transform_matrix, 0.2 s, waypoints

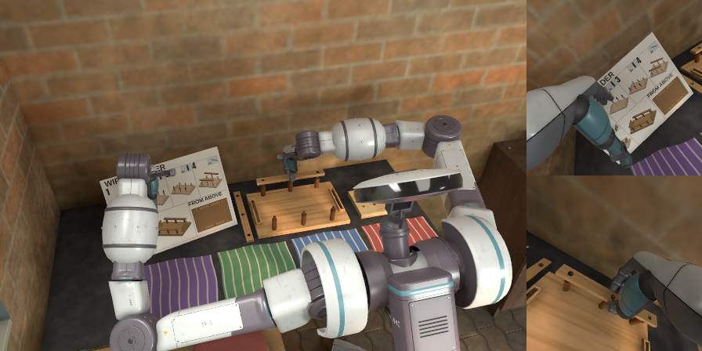R 774 101 109, 2 1 -100, 100 -2 2, 21, tips 21 37 153, 30 78 155, 6 79 154. L 594 613 247, 0 0 -100, -100 0 0, 119, tips 21 14 152, 30 -130 154, 6 -130 154. Base. Camera -582 509 1261, 76 -17 -63, -22 -97 -1
right matrix: 0.020 1.000 0.023 0.774 1.000 -0.020 0.011 0.101 0.012 0.023 -1.000 0.109; gripper: 0.021; thumb: 0.021 0.037 0.153; index: 0.030 0.078 0.155; middle: 0.006 0.079 0.154
left matrix: 0.000 -1.000 0.000 0.594 -1.000 0.000 0.000 0.613 0.000 0.000 -1.000 0.247; gripper: 0.119; thumb: 0.021 0.014 0.152; index: 0.030 -0.130 0.154; middle: 0.006 -0.130 0.154
base: 0.000 0.000 0.000

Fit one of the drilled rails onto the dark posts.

right matrix: 0.020 1.000 0.024 0.774 1.000 -0.020 0.012 0.101 0.012 0.023 -1.000 0.106; gripper: 0.006; thumb: 0.023 0.054 0.149; index: 0.029 0.068 0.151; middle: 0.006 0.075 0.152
left matrix: 0.000 -1.000 0.000 0.593 -1.000 0.000 0.000 0.613 0.000 0.000 -1.000 0.247
